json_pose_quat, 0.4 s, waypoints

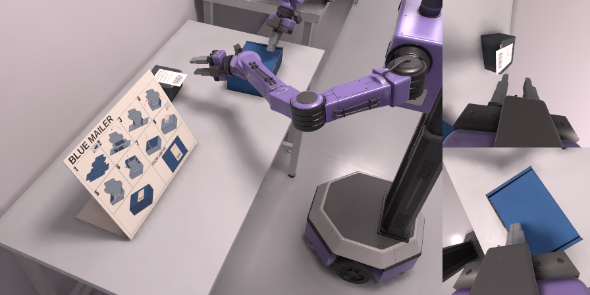R 538 -52 130, 18 50 -85, 94 -34 0, 0. L 737 190 156, 95 -8 -31, 31 -3 95, 34. Base. Camera 171 1344 1060, 27 -65 -72, -93 -38 0
{"right": {"position": [0.538, -0.052, 0.130], "rotation": [0.159, -0.786, -0.553, -0.225], "gripper": 0.000}, "left": {"position": [0.737, 0.190, 0.156], "rotation": [0.433, 0.597, 0.547, 0.396], "gripper": 0.034}, "base": [0.000, 0.000, 0.000]}

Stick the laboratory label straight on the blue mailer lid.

{"right": {"rotation": [0.160, -0.786, -0.553, -0.226]}, "left": {"position": [0.759, 0.192, 0.083], "rotation": [0.495, 0.546, 0.503, 0.452]}}
